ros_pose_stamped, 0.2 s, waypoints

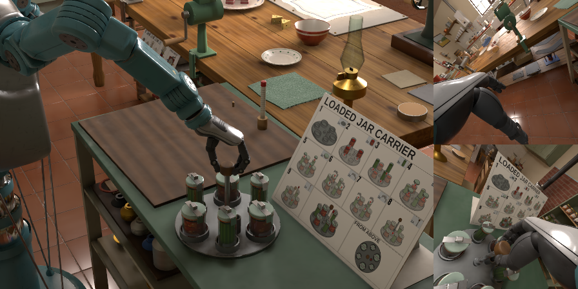R 313 -616 167, 0 0 -100, 63 -78 -1, 25, tips 14 28 124, 24 68 125, 5 67 124. L 435 333 137, 0 0 -100, -97 -23 0, 96, tips 15 12 123, 21 -106 124, 4 -106 125. Base. Camera -605 -1577 1036, 58 63 -52, 73 -68 -1
right_pose: {position: {x: 0.3133, y: -0.6165, z: 0.1670}, orientation: {x: -0.943, y: -0.333, z: 0.001, w: 0.003}}
right_gripper: {position: 0.0249}
right_thumb: {thumb_x: 0.0138, thumb_y: 0.0276, thumb_z: 0.1240}
right_index: {index_x: 0.0241, index_y: 0.0675, index_z: 0.1251}
right_middle: {middle_x: 0.0055, middle_y: 0.0674, middle_z: 0.1243}
left_pose: {position: {x: 0.4350, y: 0.3334, z: 0.1373}, orientation: {x: 0.784, y: -0.621, z: 0.001, w: 0.000}}
left_gripper: {position: 0.0960}
left_thumb: {thumb_x: 0.0152, thumb_y: 0.0120, thumb_z: 0.1231}
left_index: {index_x: 0.0212, index_y: -0.1057, index_z: 0.1242}
left_middle: {middle_x: 0.0041, middle_y: -0.1062, middle_z: 0.1253}
base: {forward: 0.0000, left: 0.0000, turn_left: 0.000}

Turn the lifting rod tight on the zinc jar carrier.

right_pose: {position: {x: 0.3149, y: -0.6176, z: 0.1674}, orientation: {x: -0.994, y: -0.108, z: 0.000, w: 0.000}}
right_gripper: {position: 0.0103}
right_thumb: {thumb_x: 0.0178, thumb_y: 0.0520, thumb_z: 0.1155}
right_index: {index_x: 0.0221, index_y: 0.0549, index_z: 0.1211}
right_middle: {middle_x: 0.0055, middle_y: 0.0588, middle_z: 0.1213}
left_pose: {position: {x: 0.4353, y: 0.3332, z: 0.1370}, orientation: {x: 0.784, y: -0.621, z: 0.001, w: 0.000}}
